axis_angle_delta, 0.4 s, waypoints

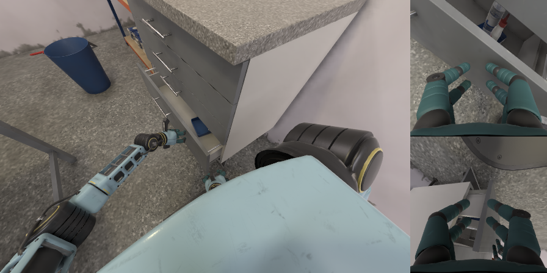R 217 -174 357, 45 -36 -82, 29 92 -24, 28, tips 19 -22 131, 19 22 131, -19 22 131, -19 -22 131. L 497 -154 375, 23 -69 -68, -80 -53 28, 25, tips 18 19 131, 19 -22 131, -19 -22 131, -19 22 131. Camera 107 -39 991, 43 -30 -85, -57 -82 0

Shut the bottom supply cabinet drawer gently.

right position: 0.0 0.0 0.0; gripper: 2.8; index: 0.0 0.0 0.0; middle: 0.0 0.1 0.0; ring: 0.0 0.0 0.0
left position: -0.1 -5.7 -0.1; rotation: -0.53 -0.24 0.81 7.8; gripper: 3.1; thumb: 0.1 0.6 0.1; index: 0.0 -0.1 0.0; middle: 0.0 -0.1 0.0
